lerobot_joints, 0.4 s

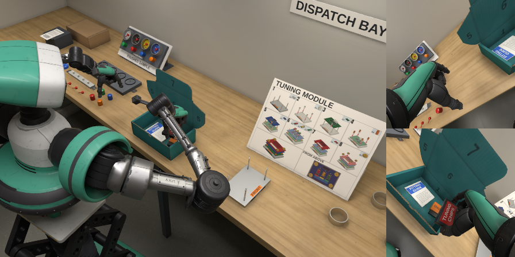R joints 53 58 -50 133 46 -87 56, 430 -152 1007, -1 0 -100, 99 11 -1, 48, tips 15 4 124, 15 90 125, 6 45 62, -10 43 55, -22 41 51. L joints 77 70 -72 123 63 -66 42, 477 204 1021, 0 0 -100, -97 25 0, 61, tips 15 5 125, 15 -99 125, 7 -44 74, -10 -40 66, -21 -39 60. Torso joints 298. Base. Camera -329 -724 1886, 62 39 -68, 53 -85 0
{"right_j1.pos": 52.8, "right_j2.pos": 57.6, "right_j3.pos": -50.1, "right_j4.pos": 133.3, "right_j5.pos": 45.6, "right_j6.pos": -86.7, "right_j7.pos": 56.1, "right_grip.pos": 50, "right_thumb_x.pos": 15.4, "right_thumb_y.pos": 4.3, "right_thumb_z.pos": 124.4, "right_index_x.pos": 14.9, "right_index_y.pos": 90.2, "right_index_z.pos": 125.3, "right_middle_x.pos": 6.2, "right_middle_y.pos": 44.9, "right_middle_z.pos": 62.4, "right_ring_x.pos": -10.1, "right_ring_y.pos": 43.3, "right_ring_z.pos": 55.5, "right_little_x.pos": -21.9, "right_little_y.pos": 41.5, "right_little_z.pos": 51.0, "left_j1.pos": 77.2, "left_j2.pos": 69.8, "left_j3.pos": -72.0, "left_j4.pos": 122.9, "left_j5.pos": 62.7, "left_j6.pos": -65.9, "left_j7.pos": 41.6, "left_grip.pos": 64, "left_thumb_x.pos": 15.1, "left_thumb_y.pos": 5.2, "left_thumb_z.pos": 124.5, "left_index_x.pos": 14.8, "left_index_y.pos": -98.9, "left_index_z.pos": 125.3, "left_middle_x.pos": 6.6, "left_middle_y.pos": -43.6, "left_middle_z.pos": 74.2, "left_ring_x.pos": -10.0, "left_ring_y.pos": -40.2, "left_ring_z.pos": 65.9, "left_little_x.pos": -21.5, "left_little_y.pos": -38.8, "left_little_z.pos": 59.7, "t1.pos": 297.7, "forward.pos": 0.0, "left.pos": 0.0, "turn_left.pos": 0.0}

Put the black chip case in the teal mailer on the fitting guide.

{"right_j1.pos": 57.1, "right_j2.pos": 37.9, "right_j3.pos": -58.9, "right_j4.pos": 119.6, "right_j5.pos": 36.1, "right_j6.pos": -88.7, "right_j7.pos": 55.3, "right_grip.pos": 34, "right_thumb_x.pos": 15.5, "right_thumb_y.pos": 15.9, "right_thumb_z.pos": 124.5, "right_index_x.pos": 15.6, "right_index_y.pos": 77.7, "right_index_z.pos": 125.4, "right_middle_x.pos": 6.2, "right_middle_y.pos": 44.4, "right_middle_z.pos": 62.7, "right_ring_x.pos": -10.4, "right_ring_y.pos": 42.8, "right_ring_z.pos": 55.6, "right_little_x.pos": -21.5, "right_little_y.pos": 41.5, "right_little_z.pos": 51.0, "left_j1.pos": 77.1, "left_j2.pos": 69.7, "left_j3.pos": -72.1, "left_j4.pos": 122.9, "left_j5.pos": 62.6, "left_j6.pos": -65.9, "left_j7.pos": 41.7, "left_grip.pos": 64, "left_thumb_x.pos": 15.0, "left_thumb_y.pos": 5.4, "left_thumb_z.pos": 124.5, "left_index_x.pos": 14.8, "left_index_y.pos": -98.9, "left_index_z.pos": 125.3, "left_middle_x.pos": 6.6, "left_middle_y.pos": -43.7, "left_middle_z.pos": 74.9, "left_ring_x.pos": -10.0, "left_ring_y.pos": -40.2, "left_ring_z.pos": 65.7, "left_little_x.pos": -21.2, "left_little_y.pos": -38.8, "left_little_z.pos": 59.8, "t1.pos": 298.7, "forward.pos": 0.0, "left.pos": 0.1, "turn_left.pos": 0.0}
